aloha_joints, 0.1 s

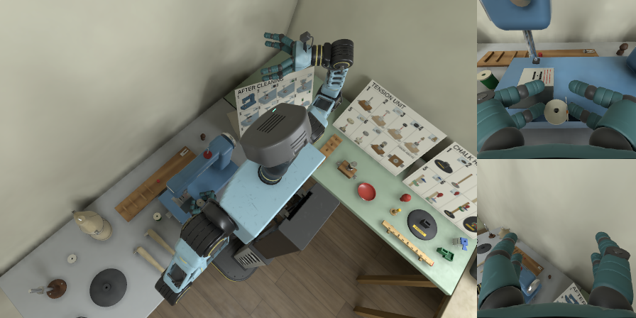R joints 12 61 66 142 -65 89 -79, 303 -266 619, 78 56 -28, 61 -79 10, 112, tips 19 -66 131, 19 66 131, -19 66 131, -19 -66 131. L joints -7 41 -88 114 106 83 15, 245 108 72, 92 -1 -39, -2 -100 -2, 29, tips 19 23 109, 19 -22 109, -19 -23 109, -19 22 109. Torso joints 810. Base. Camera -2 308 1290, 18 -35 -92, -73 -68 12
[-0.114, 0.710, -1.537, 1.985, 1.859, 1.450, 0.255, 0.26, 0.019, 0.023, 0.109, 0.019, -0.022, 0.109, -0.019, -0.023, 0.109, -0.019, 0.022, 0.109, 0.215, 1.064, 1.147, 2.471, -1.140, 1.547, -1.372, 1.00, 0.019, -0.066, 0.131, 0.019, 0.066, 0.131, -0.019, 0.066, 0.131, -0.019, -0.066, 0.131, 0.810, 0.000, 0.000, 0.000]

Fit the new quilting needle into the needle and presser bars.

[-0.115, 0.719, -1.530, 2.009, 1.890, 1.440, 0.236, 0.26, 0.019, 0.023, 0.109, 0.019, -0.022, 0.109, -0.019, -0.019, 0.108, -0.019, 0.019, 0.108, 0.215, 1.064, 1.147, 2.470, -1.140, 1.547, -1.372, 1.00, 0.019, -0.066, 0.131, 0.019, 0.066, 0.131, -0.019, 0.066, 0.131, -0.019, -0.066, 0.131, 0.810, 0.000, 0.000, 0.000]
